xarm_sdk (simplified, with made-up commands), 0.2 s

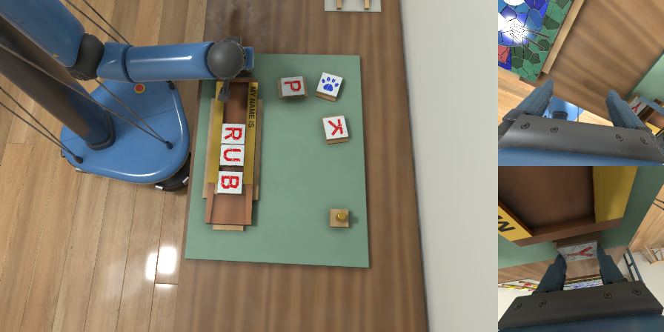R 469 -246 888, 21 55 -81, -93 36 0, 55. L 527 -51 973, 10 -7 -99, 1 -100 7, 94. Base. Camera 370 -814 1733, 5 31 -95, 96 -29 -5
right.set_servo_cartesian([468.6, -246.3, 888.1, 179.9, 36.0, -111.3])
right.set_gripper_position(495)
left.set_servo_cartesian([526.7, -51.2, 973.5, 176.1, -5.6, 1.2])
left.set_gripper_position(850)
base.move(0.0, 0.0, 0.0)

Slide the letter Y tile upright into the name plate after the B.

right.set_servo_cartesian([468.8, -246.3, 895.8, 179.9, 35.9, -111.3])
right.set_gripper_position(404)
left.set_servo_cartesian([526.7, -51.3, 973.5, 176.1, -5.6, 1.2])
base.move(0.2, 0.1, 0.0)
